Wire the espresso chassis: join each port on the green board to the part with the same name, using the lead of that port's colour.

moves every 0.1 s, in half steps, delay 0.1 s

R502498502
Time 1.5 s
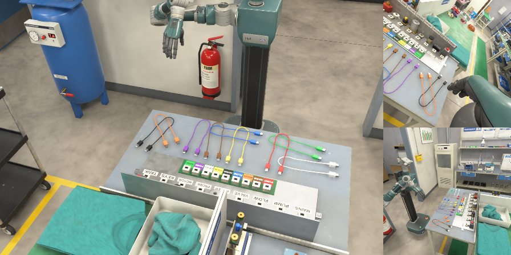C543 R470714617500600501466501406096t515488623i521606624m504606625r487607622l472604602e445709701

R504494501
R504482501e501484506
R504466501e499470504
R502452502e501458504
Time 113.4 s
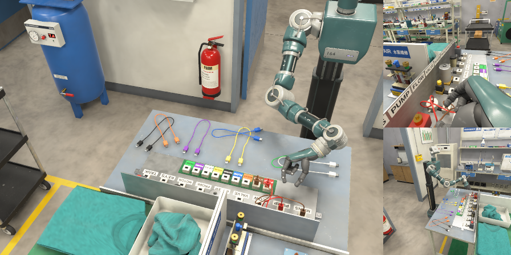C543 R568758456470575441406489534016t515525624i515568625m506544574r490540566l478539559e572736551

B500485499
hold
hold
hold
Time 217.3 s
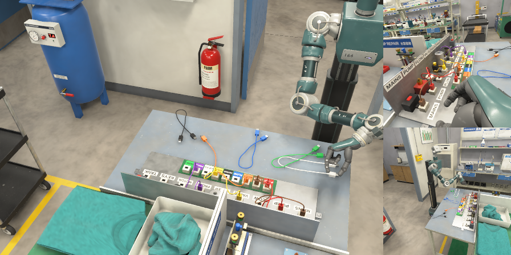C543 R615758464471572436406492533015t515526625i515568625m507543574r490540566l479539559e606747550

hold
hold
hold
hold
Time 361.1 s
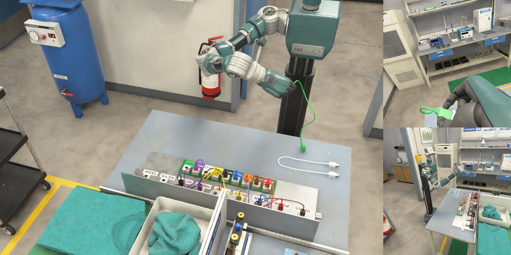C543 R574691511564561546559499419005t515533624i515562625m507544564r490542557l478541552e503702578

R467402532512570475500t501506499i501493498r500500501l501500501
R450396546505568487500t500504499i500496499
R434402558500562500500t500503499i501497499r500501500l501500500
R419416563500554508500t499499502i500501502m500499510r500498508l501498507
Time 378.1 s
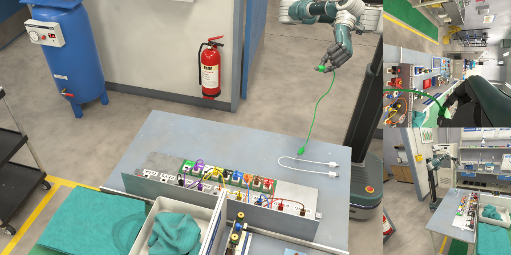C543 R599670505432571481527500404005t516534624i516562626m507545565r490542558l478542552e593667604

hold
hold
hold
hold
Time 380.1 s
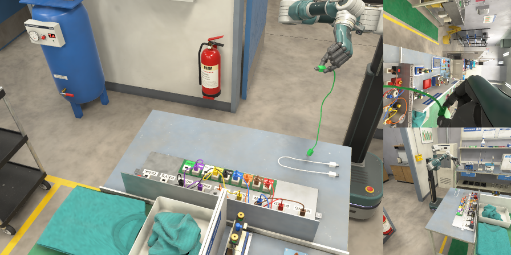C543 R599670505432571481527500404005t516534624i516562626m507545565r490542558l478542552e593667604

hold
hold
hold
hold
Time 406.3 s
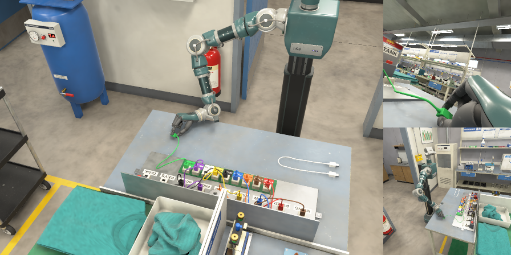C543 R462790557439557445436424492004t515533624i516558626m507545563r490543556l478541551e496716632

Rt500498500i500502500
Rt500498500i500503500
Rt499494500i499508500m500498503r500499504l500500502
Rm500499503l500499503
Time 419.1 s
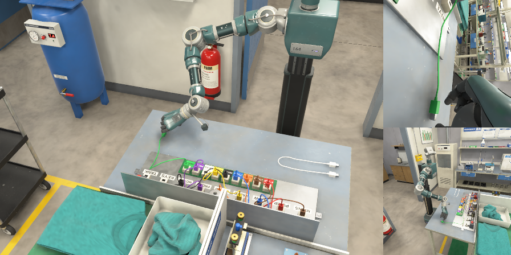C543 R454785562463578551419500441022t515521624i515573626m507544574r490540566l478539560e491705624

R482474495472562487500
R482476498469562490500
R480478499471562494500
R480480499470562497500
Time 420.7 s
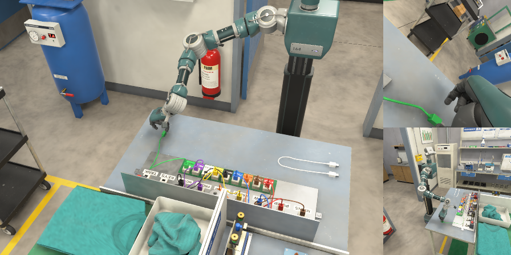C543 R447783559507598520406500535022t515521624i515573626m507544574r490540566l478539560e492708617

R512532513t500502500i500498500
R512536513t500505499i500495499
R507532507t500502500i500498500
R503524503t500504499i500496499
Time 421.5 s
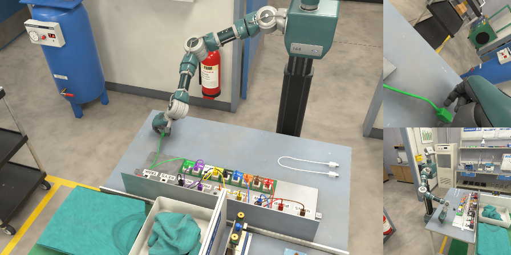C543 R448792561507598520406500535014t515526624i516567625m507544574r490540566l479539559e493712616

Rt500506499i500496499m500500499r500500499l500500499
Rt500497501i499503501m500500501r500500501l500500501
Rt500500501i499500501
Rt500502501i500498501
Rt500505500i500495500
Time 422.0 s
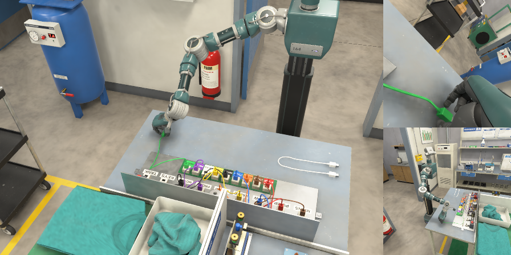C543 R448792561507598520406500535013t515527624i515567626m507544574r490540566l479539560e493712616

Rt500506500i501494500
Rt500505500i501494500
Rt500505500i501495500
Rt500501500i500497500
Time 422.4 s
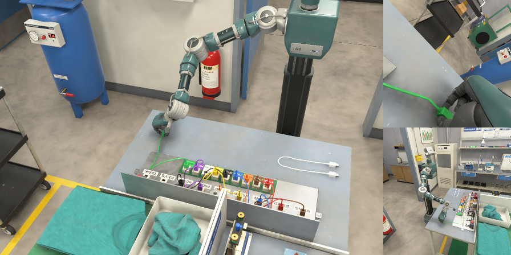C543 R448792561507598520406500535004t515533625i516560626m507544574r490540566l479539560e493712616

Rt500505498i500494498r500500499l500500499
Rt500510496i501490496m500500497r500500497l500500497
Rt501513495i502487495
Rm500500497r500500497l501500497
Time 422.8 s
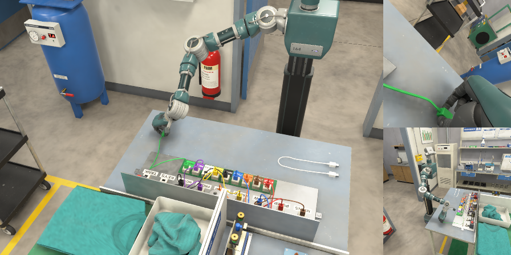C543 R448792561507598520406500535002t515534624i516559625m507544572r490540564l479539558e493712616

Rt502513496m500500497r500500497l501501498
Rm500500497l501501498
Rm500500497r500500497l500500498
Rm500500497l500500498
R501496501t501511497i502489496m500500497r500501497l500500498
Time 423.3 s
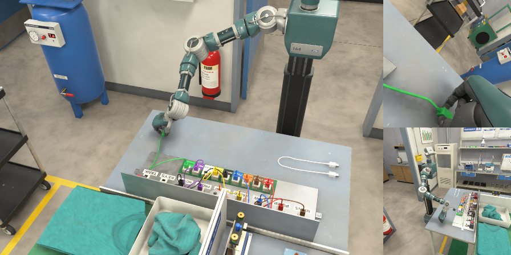C543 R448792561507598520406500535002t515535624i516558625m507544568r490540560l479540555e493712616

R501490501t501509497i502491497m500500497l500501498
R499482501500496500500t501508498i501492498m500500497r500501498l500501498
R490476504500484500500t501507498i501493498r500501498
R478474506503470500500i501494498m500501499
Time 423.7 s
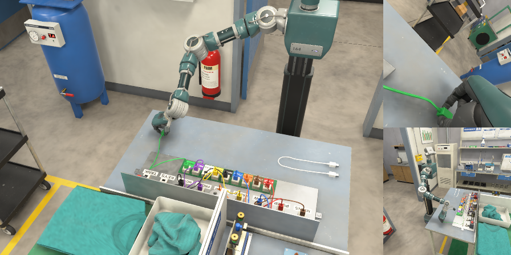C543 R447790561507598520405500531002t515534624i516559626m507544564r490541557l478541552e493710618

R470480508506452500500t501506499i501494498r499501500
R467488508506436500500m500500501l500500501
R466496510507428502500r500501501
R467500511507428502500i500495498m500499502r500500501
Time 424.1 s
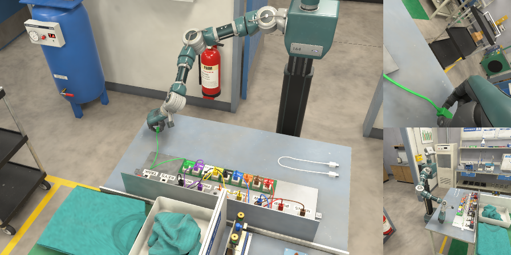C543 R441787563500597525400500497003t515534625i516559625m507545564r490542557l478541552e491706623

R468508510507430502500t500505498r500500501
R473514509506434503500r500500501l501499501
R478518506504448504500r500500501
R486518505501464504500
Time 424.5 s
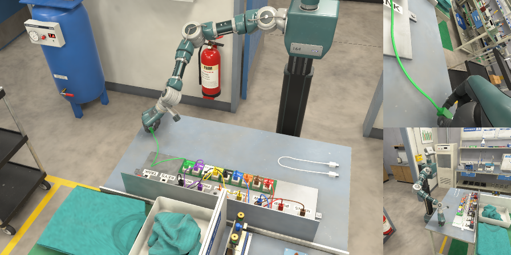C543 R434790565486595527412501452003t515534624i516559625m507544566r490542558l478541553e491702631

R494516503501482501500
R500512503501494501500
R503508500508500506500e501506486
R504506499518500514500
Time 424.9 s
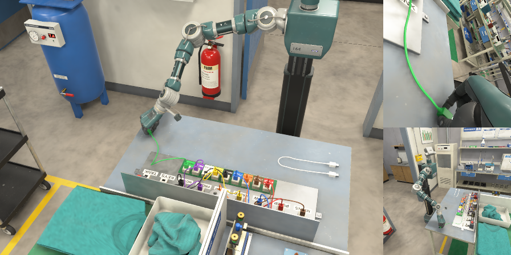C543 R432793565481595526419500442003t515534624i516559625m507544566r490542559l479540554e491702631

R507506496533500524500
R509508495545500532500t501505499i501495499m500500501r500500501
R510510493549502536500
R509510495549502536500
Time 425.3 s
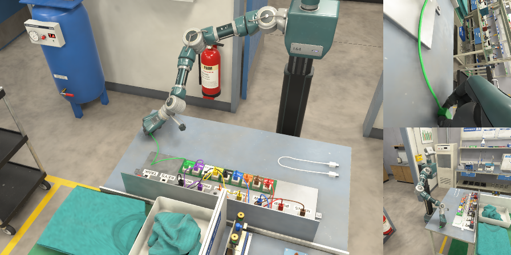C543 R432793564466581547419500441003t515534624i516559625m507544566r490542559l479540554e491707624

R507510496541500530500
R507508499530500521500
R504504502516500512500
hold
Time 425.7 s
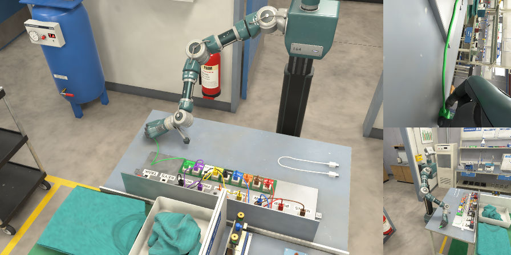C543 R432794564452559565419500441003t515534624i516559625m507544567r490542560l479540554e495715613

R503500503
hold
hold
R503492503
R503480503
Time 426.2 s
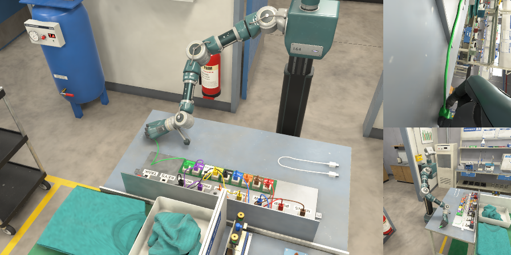C543 R432793564452558566419500441003t515534624i516559625m507544567r490542560l479540554e495716612

R503460503500502500500
R503440503
R503420500
R501406501
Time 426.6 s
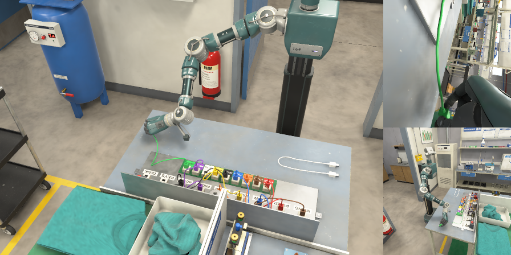C543 R432785564452558566419500442003t515534624i516559625m507544567r490542560l479540554e493712615

R501408501e486454523
R503424503
R504454502
hold
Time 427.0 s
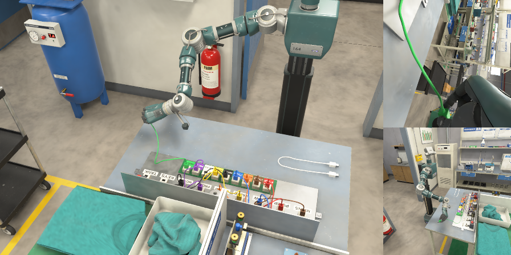C543 R432768564452558566419500442003t515534624i516559625m507544567r490542560l479540554e491704620

hold
hold
R501498501
B498497503
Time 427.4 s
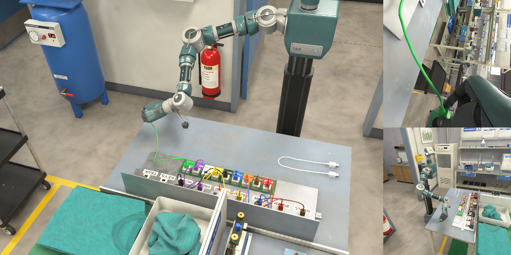C543 R432768564453558566419500442003t515534624i516559625m507544567r490542560l479540554e490703621

B496493507
B493488512
B490484516
B488479520
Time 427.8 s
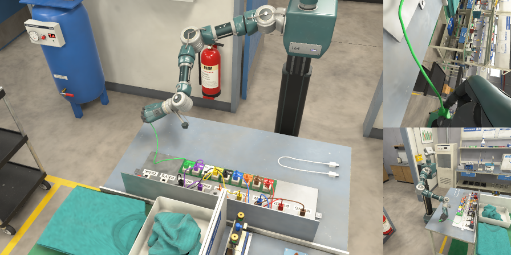C543 R431768563451558565420500440003t515534624i516559625m507544567r490542560l479540554e489703621

B486475524
B484471527
B481467531
B480463535
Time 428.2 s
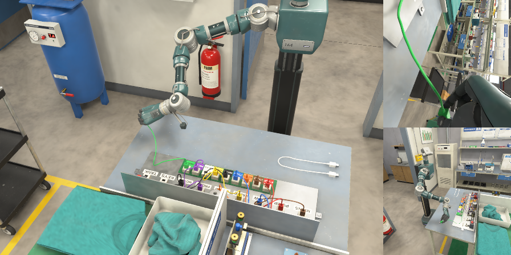C543 R428768559447558562424500435003t515534624i516559625m507544567r490542560l479540554e482703621

B478460538
B477458541
B475455543
B474452546
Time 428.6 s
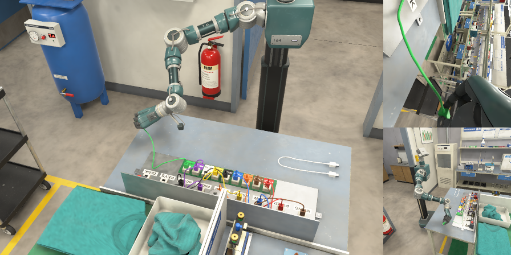C543 R423768552440558555432500427003t515534624i516559625m507544567r490542560l479540554e470703620

B473450547
B473448549
B472447550
B471446552
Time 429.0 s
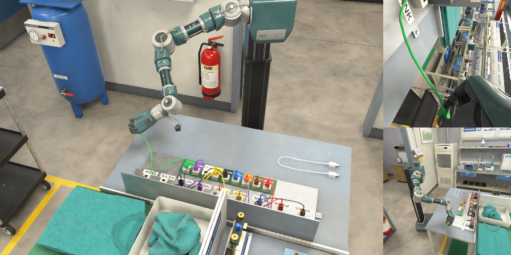C543 R417768542432558546444500417003t515534624i516559625m507544567r490542560l479540554e452703615

B471445552
B471445552
B471445552
B471446552
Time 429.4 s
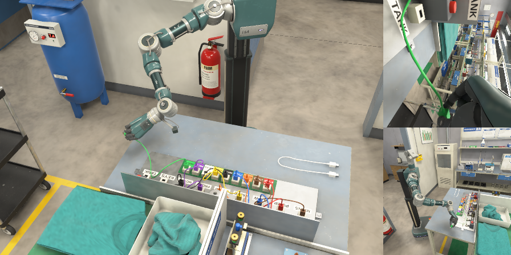C543 R414768533427558536455500411003t515534624i516559625m507544567r490542560l479540554e441703611

B472447551
B472448549
B473450547
B474452545
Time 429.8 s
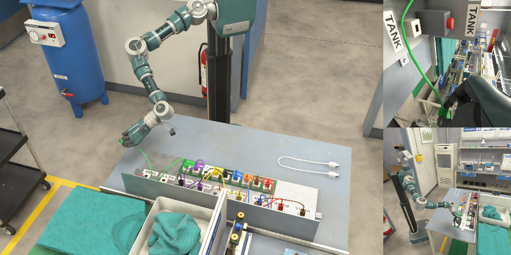C543 R411768522422558526469500405003t515534624i516559625m507544567r490542560l479540554e427703603

B475455543
B477457541
B478460538
B480464535
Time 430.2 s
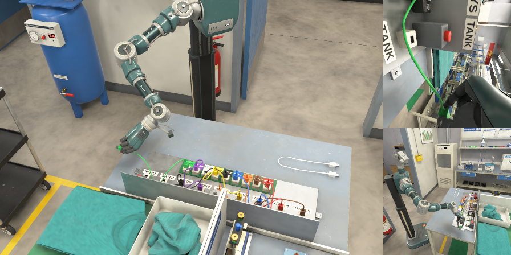C543 R410768512420558515482500402003t515534624i516559625m507544567r490542560l479540554e413703593

B482468532
B484471528
B486475524
B488479520
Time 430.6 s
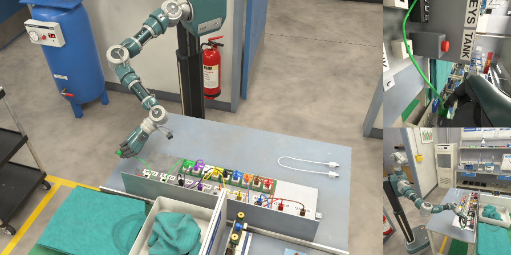C543 R411768506419558509489500401003t515534624i516559625m507544567r490542560l479540554e408703588

B490484516
B493488511
B496493507
B498497503
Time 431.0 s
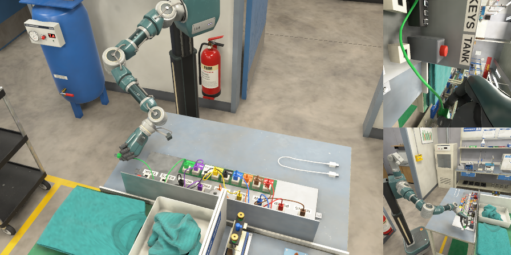C543 R411768503419558506493500400003t515534624i516559625m507544567r490542560l479540554e405703584

hold
hold
hold
hold
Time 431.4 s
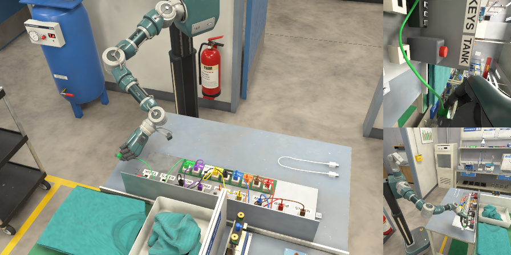C543 R411767503418558505493500400003t515534624i516559625m507544567r490542560l479540554e404703584

Rt502507498i501494498l500500501
R502498502500502498500t502512497i501489497r500500499l500501500
R508496501498508488500t502515495i502486495m500501498r500501498l500501499
R515494496496514473500r500501497l500501498
R523492493493518450500m500500497l500501498
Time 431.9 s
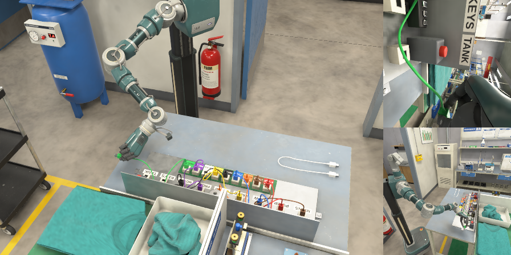C543 R412768503422562508490500401002t516535624i516559625m507545566r490542558l478541553e404703584

R529492492490518434500m500500498
R531494493487516427500i502486495r500500499l500500499
R531496493485512425500
R531500493483510425500
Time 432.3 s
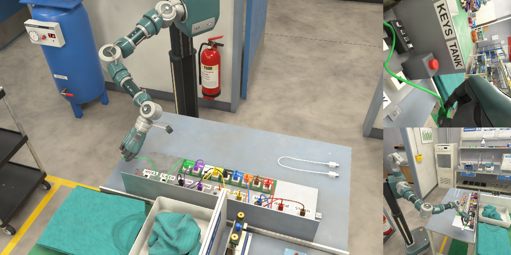C543 R418768501452587510479500402002t516535624i516558625m507545563r490543557l478542552e400699586

R529502492479510424500
R529508492479510426500
R527512492477510426500
R527520492476508428500
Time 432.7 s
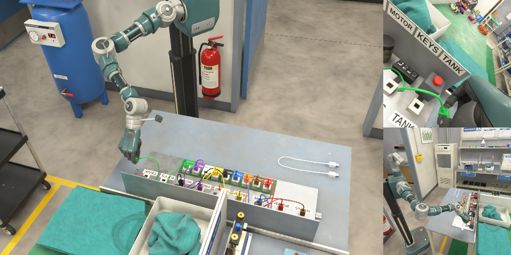C543 R426770499503600499471500404002t516535624i516558625m507545563r490543556l478542551e393694593

R521526493478506432500
R515528494482506445500
R509526495486504461500
R508520499491502480500
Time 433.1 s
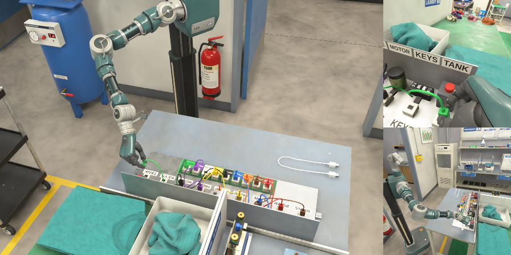C543 R432774496547587484466500406002t516535624i516558625m507545563r490543556l478542551e390694596

R506514501
hold
hold
hold
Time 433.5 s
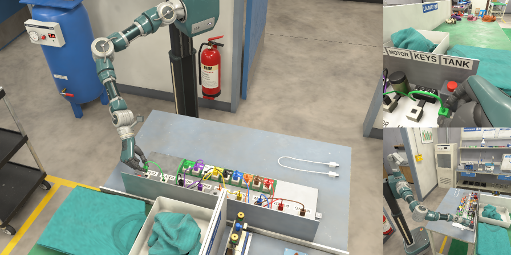C543 R433777494554582480465500406002t516535624i516558625m507545563r490543556l478542551e391697595

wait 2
R503500509
R504500511
hold
Rt500514496
